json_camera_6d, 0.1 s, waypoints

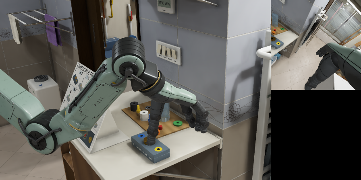R 99 107 837, 7 92 39, 87 -25 43, 115, tips 19 -13 148, 27 125 149, 5 126 150, -16 126 145. Base. Camera 753, -7 -92 -39
{"arm": {"position": [0.099, 0.107, 0.837], "rotation": [-0.489, -0.313, 0.814, 0.869, -0.248, 0.427], "gripper": 0.115, "thumb": [0.019, -0.013, 0.148], "index": [0.027, 0.125, 0.149], "middle": [0.005, 0.126, 0.150], "ring": [-0.016, 0.126, 0.145]}, "base": [0.000, 0.000, 0.000]}

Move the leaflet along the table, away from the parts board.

{"arm": {"position": [0.099, 0.107, 0.837], "rotation": [-0.489, -0.313, 0.814, 0.869, -0.248, 0.427], "gripper": 0.115, "thumb": [0.019, -0.013, 0.148], "index": [0.027, 0.125, 0.149], "middle": [0.005, 0.126, 0.150], "ring": [-0.016, 0.126, 0.145]}, "base": [0.000, 0.000, 0.000]}
